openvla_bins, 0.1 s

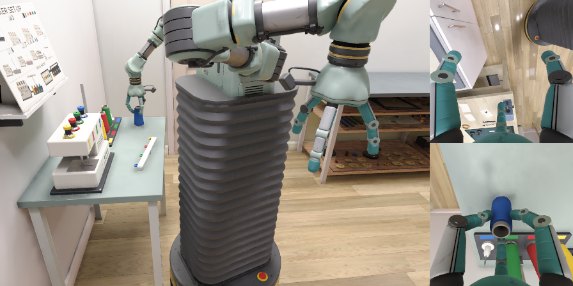R -412 -174 1635, -3 89 46, -39 41 -82, 34, tips 0 -25 146, 22 12 146, -21 12 146. L 205 4 555, -3 89 46, -46 -42 78, 142, tips 0 82 147, 71 -41 147, -71 -41 147. Base. Camera 698, 3 -89 -46

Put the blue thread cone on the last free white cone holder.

119 119 125 128 130 129 35 128 128 128 128 128 128 128 128 128 128 128 128 128 128 128 255 128 128 128 128 128 128 128 128 128 128 128 128
